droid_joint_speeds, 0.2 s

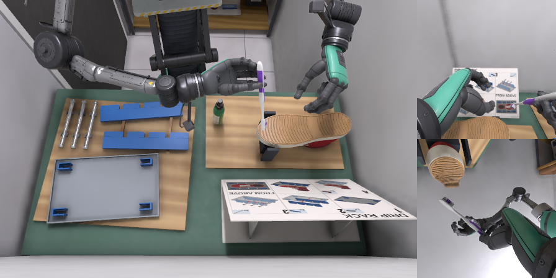R joints 49 29 -62 100 -45 34 -30, 443 144 326, 42 80 43, -62 60 -50, 5, tips 17 34 125, 22 54 127, 4 53 126, -12 51 121, -28 49 109. L joints 1 49 11 124 62 -49 37, 501 248 308, 37 -61 -70, -93 -16 -34, 34, tips 15 -22 124, 24 -71 125, 6 -71 125, -10 -40 66, -21 -39 60. Torso joints 328. Base. Camera 782 -60 911, -35 9 -93, 19 98 3

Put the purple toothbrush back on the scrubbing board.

[-0.48, -0.18, 0.35, -0.18, 0.40, 0.04, -0.21, 1.00, 0.000, 0.000, 0.000, 0.000, 0.000, 0.000, 0.000, 0.000, 0.000, 0.000, 0.000, 0.000, 0.000, 0.000, 0.000, -0.12, -0.30, -0.11, 0.14, -0.38, 0.20, 0.26, 0.65, 0.000, 0.000, 0.000, 0.000, 0.000, 0.000, 0.000, 0.000, 0.000, 0.000, 0.000, 0.000, 0.000, 0.000, 0.000, 0.000, 0.000, 0.000, 0.00]
